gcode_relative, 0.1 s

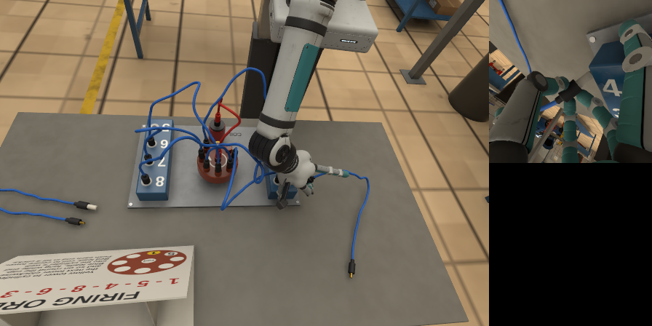R 570 13 890, -16 60 -79, -97 -26 0, 18, tips 0 -17 146, 90 -29 145, 10 13 146, -11 13 146, -100 -32 140. Base. Camera 946 -238 1537, -54 9 -84, -2 99 12

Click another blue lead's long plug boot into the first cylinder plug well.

G91 G1 X0.7 Y-1.5 Z1.1 A-1.0 B-0.3 C0.0 S2.4
